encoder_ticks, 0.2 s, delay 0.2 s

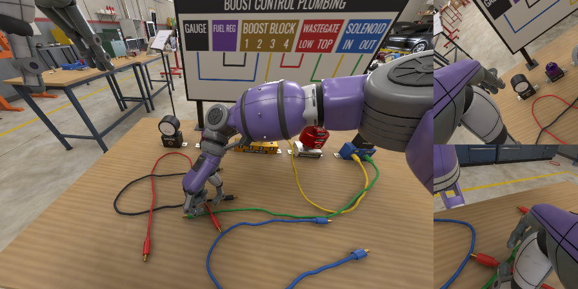R joints 135 9 -117 84 -28 73 111, 372 45 877, -32 -26 -91, -64 77 0, 14, tips 17 27 106, 17 68 108, 6 43 74, -10 40 66. L joints 161 64 -74 119 99 -105 56, 405 233 1180, 0 0 -100, -100 0 0, 96, tips 15 12 123, 21 -106 124, 4 -106 125, -13 -107 122. Torso joints 337. Base. Camera 196 8 1228, 77 8 -63, 10 -100 0
3586,2150,712,3009,1730,2873,3312,14,17,27,106,17,68,108,6,43,74,-10,40,66,3875,2780,1207,3404,3172,859,2685,96,15,12,123,21,-106,124,4,-106,125,-13,-107,122,337,0,0,2048

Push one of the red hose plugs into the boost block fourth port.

3582,2194,691,3098,1704,2804,3321,8,18,31,105,18,61,107,6,44,74,-10,40,65,3874,2780,1207,3404,3172,859,2685,96,15,12,123,21,-106,124,4,-106,125,-13,-107,122,337,0,0,2048
